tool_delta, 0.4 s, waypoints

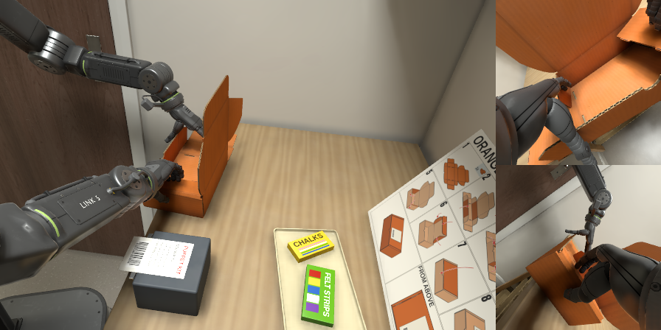R -142 527 594, 32 88 35, 1 -38 93, 40, tips 13 13 105, 17 66 106, 4 65 105, -11 60 103, -23 62 92. L -123 555 797, -5 99 -14, -98 -3 18, 81, tips 3 24 95, 18 -110 90, 4 -111 91, -11 -111 87, -26 -104 71. Base. Camera 1442, 4 60 80, 100 -7 0

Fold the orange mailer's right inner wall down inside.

R498505506508494505498t499502500i500499500m500500500r500500500l500500500 L500500501499501500500t500499501m494499499r504504503l499499499 B500500500
